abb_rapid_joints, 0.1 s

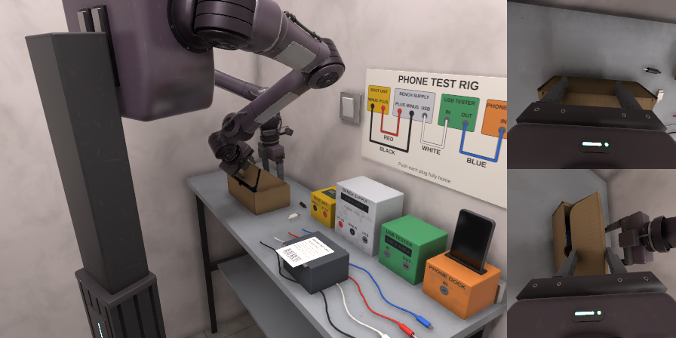R joints 72 5 -128 98 -13 -68 69, 431 96 134, 73 26 -63, 68 -26 68, 54. L joints 69 12 -102 54 -61 -8 -68, 555 82 73, 6 -3 -100, -35 -94 0, 90. Torso joints 940. Base. Camera -369 -681 546, 69 64 -35, 67 -74 -5
T_ROB_R: MoveAbsJ [72.0,4.5,-127.8,97.6,-13.1,-67.7,68.9], vmax, fine, tool0;
T_ROB_R: g_MoveTo 54.2;
T_ROB_L: MoveAbsJ [69.3,12.1,-102.5,54.3,-60.8,-8.4,-67.8], vmax, fine, tool0;
T_ROB_L: g_MoveTo 89.8;
Set_torso [939.9];
Set_base [0.0,0.0,0.0];

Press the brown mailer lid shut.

T_ROB_R: MoveAbsJ [70.7,2.0,-130.4,94.8,-11.0,-68.5,69.1], vmax, fine, tool0;
T_ROB_R: g_MoveTo 53.7;
T_ROB_L: MoveAbsJ [69.3,12.1,-102.6,54.3,-60.9,-8.4,-68.0], vmax, fine, tool0;
Set_base [0.0,0.1,0.0];
